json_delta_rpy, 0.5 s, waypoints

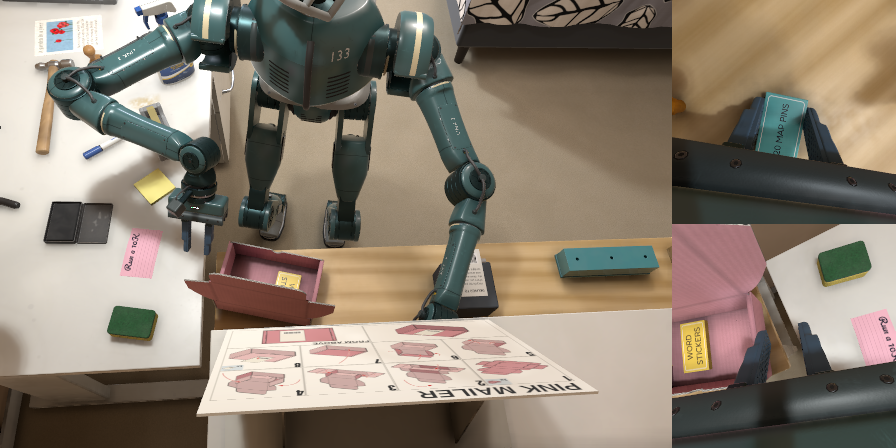R 492 -186 181, 57 -3 -82, -4 -100 0, 32. L 683 252 66, 34 -31 -89, -68 -73 -1, 43. Base. Camera 909 65 1223, -44 3 -90, -10 99 8

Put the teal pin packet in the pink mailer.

{"left": {"position": {"x": -14.9, "y": -2.6, "z": 65.4}, "rotation": {"roll": 0.0, "pitch": -0.1, "yaw": 1.0}, "grip": 0.35}}
